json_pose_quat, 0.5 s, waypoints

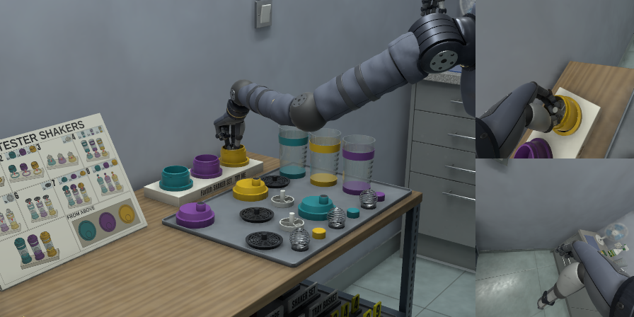R 588 -31 449, 0 0 -100, 100 0 0, 96, tips 15 -12 123, 21 106 124, 4 106 125, -13 107 122, -28 104 102. L 619 557 71, 0 1 -100, -99 -17 0, 9, tips 15 -37 124, 23 -63 126, 6 -58 123, -10 -43 56, -22 -42 51. Base. Camera -1439 1007 738, 93 -21 -31, -22 -98 0
{"right": {"position": [0.588, -0.031, 0.449], "rotation": [0.000, 0.707, 0.707, 0.000], "gripper": 0.096, "thumb": [0.015, -0.012, 0.123], "index": [0.021, 0.106, 0.124], "middle": [0.004, 0.106, 0.125], "ring": [-0.013, 0.107, 0.122], "little": [-0.028, 0.104, 0.102]}, "left": {"position": [0.619, 0.557, 0.071], "rotation": [0.003, -0.764, 0.645, 0.002], "gripper": 0.009, "thumb": [0.015, -0.037, 0.124], "index": [0.023, -0.063, 0.126], "middle": [0.006, -0.058, 0.123], "ring": [-0.010, -0.043, 0.056], "little": [-0.022, -0.042, 0.051]}, "base": [0.000, 0.000, 0.000]}

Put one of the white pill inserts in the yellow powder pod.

{"right": {"position": [0.589, -0.031, 0.449]}, "left": {"position": [0.610, 0.556, 0.095], "rotation": [0.002, -0.764, 0.645, 0.002], "gripper": 0.016, "thumb": [0.015, -0.032, 0.124], "index": [0.023, -0.062, 0.126], "middle": [0.006, -0.066, 0.126], "little": [-0.021, -0.042, 0.051]}}
